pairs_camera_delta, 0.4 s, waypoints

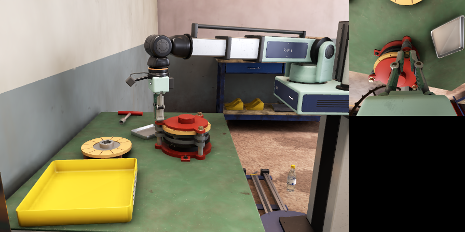R -52 -3 1012, 0 96 28, -31 -27 91, 14. Base. Camera 401, 0 -96 -28

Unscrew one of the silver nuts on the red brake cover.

position x=+1 y=-1 z=+0 rotation rx=-0.1 ry=-57.1 rz=-17.1 grip=-14 | base forward=+0 left=+0 turn_left=+0.0
